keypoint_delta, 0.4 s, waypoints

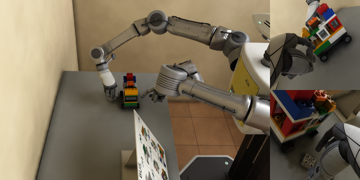R -69 1047 1136, 0 100 0, 51 0 -86, 25, tips 15 22 122, 17 80 123, 7 47 80, -11 43 72. L 157 1021 1066, -34 94 -3, 94 34 -2, 0, tips 27 -85 102, 31 -118 131, 5 -44 70, -11 -41 63. Base. Camera 1076, 4 66 75, 100 -6 0

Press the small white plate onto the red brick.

R502515499t500500500i500500500m500500500r500500500 L500500500t500500500i500500500m501500498r500500500 B500500500
